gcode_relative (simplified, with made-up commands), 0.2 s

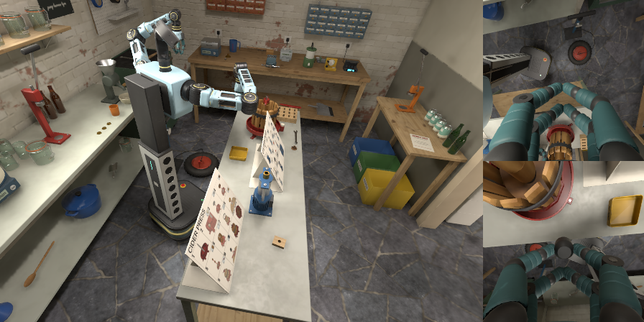R 411 -250 258, 1 0 -100, -90 -43 -1, 20, tips 19 -17 129, 19 19 131, -19 5 125, -19 -5 125. L 363 261 458, 0 0 -100, 94 34 0, 0, tips 19 5 130, 19 -8 130, -19 -6 131, -19 7 131. Base. Camera -740 -1153 1022, 61 45 -66, 63 -77 6

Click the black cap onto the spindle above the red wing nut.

T1 G91 G1 X33.9 Y-20.9 Z37.6 A0.0 B0.0 C0.0 S5.9
